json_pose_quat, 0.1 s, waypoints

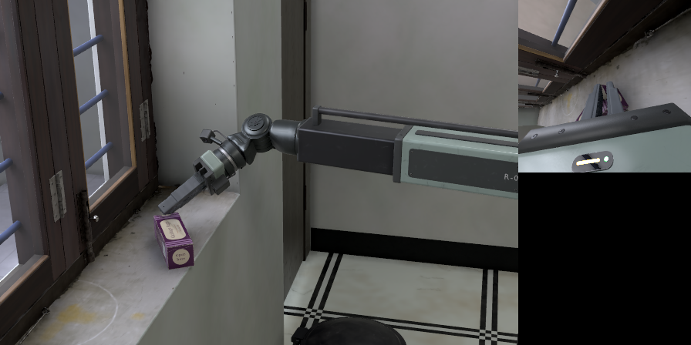R 207 -847 57, 68 -55 -49, -69 -25 -68, 10. Camera 1628 -25 820, -85 -36 -39, -39 92 -2
{"arm": {"position": [0.207, -0.847, 0.057], "rotation": [0.056, -0.609, 0.610, -0.504], "gripper": 0.010}}

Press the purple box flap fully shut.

{"arm": {"position": [0.207, -0.848, 0.056], "rotation": [0.056, -0.609, 0.611, -0.502]}}
